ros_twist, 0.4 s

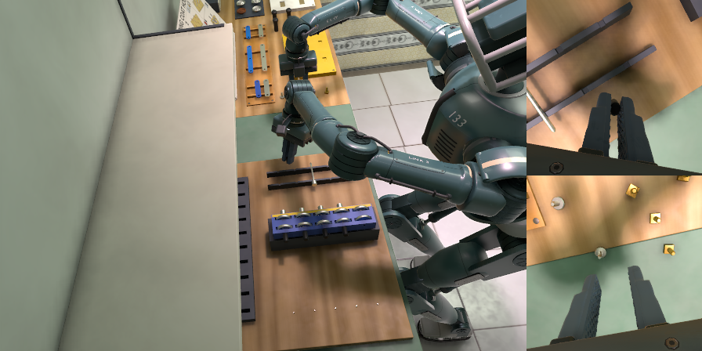R 497 -290 97, 0 -1 -100, -98 -17 0, 28. L 515 -26 58, 18 25 -95, 83 -56 0, 9. Base. Camera 397 777 969, 15 -62 -77, -99 -11 -11

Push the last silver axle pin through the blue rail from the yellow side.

right_twist: {linear: {x: -0.020, y: 0.122, z: -0.007}, angular: {x: -0.05, y: 0.00, z: 0.00}}
right_gripper: {position: 0.028}
left_twist: {linear: {x: -0.133, y: 0.173, z: 0.047}, angular: {x: -0.79, y: 0.41, z: 0.45}}
left_gripper: {position: 0.008}
cmd_vel: {linear: {x: 0.000, y: 0.000}, angular: {z: 0.000}}
